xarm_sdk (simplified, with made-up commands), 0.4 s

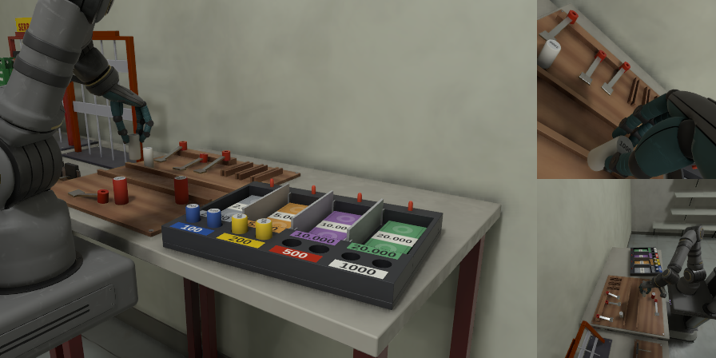R 375 158 119, 0 1 -100, 98 -22 0, 16, tips 11 28 106, 20 56 107, 3 56 107. Base. Camera -235 -670 324, 76 59 -29, 61 -79 -1
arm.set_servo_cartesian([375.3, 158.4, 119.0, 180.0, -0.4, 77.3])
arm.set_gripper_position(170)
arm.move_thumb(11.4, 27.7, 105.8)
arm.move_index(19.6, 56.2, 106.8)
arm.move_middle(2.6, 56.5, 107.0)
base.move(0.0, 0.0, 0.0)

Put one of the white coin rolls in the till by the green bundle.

arm.set_servo_cartesian([389.3, 37.9, 123.2, 179.7, -0.1, 71.5])
arm.set_gripper_position(13)
arm.move_thumb(11.5, 39.9, 102.6)
arm.move_index(18.8, 50.7, 105.7)
arm.move_middle(3.1, 50.0, 104.9)
base.move(-0.1, -0.1, 0.0)
